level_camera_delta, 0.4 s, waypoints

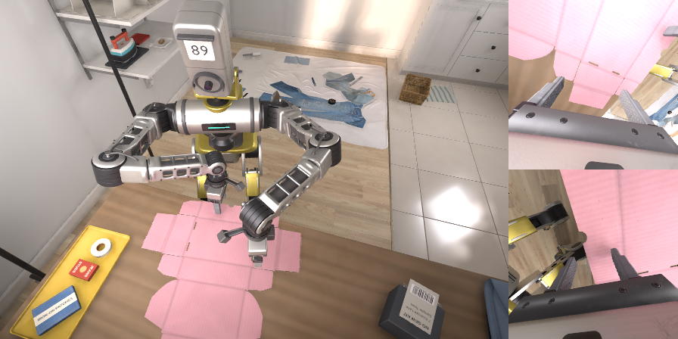R -126 825 541, -1 100 -5, -16 -5 -99, 64. L 7 725 335, 2 99 14, -3 -14 99, 102. Base. Camera 850, 0 76 65, 100 0 0

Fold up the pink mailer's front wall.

R499505496499500500500 L463518503505428486500 B499500500
